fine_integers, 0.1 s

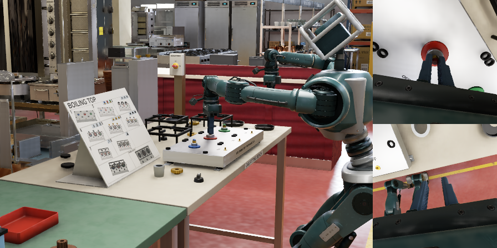R 384 -362 1010, -1 -1 -100, 0 -100 1, 27. L 551 -1 910, 0 -1 -100, 55 -83 1, 13. Base. Camera -252 2116 1362, 39 -90 -18, -92 -40 0
38406,-36201,100960,31297,-65,-128,2693,55139,-94,91036,29999,9069,-36,1261,0,0,0

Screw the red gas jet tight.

38424,-36204,100948,31298,-66,-133,2693,55144,-95,90936,31295,1815,-63,875,16,-8,-1
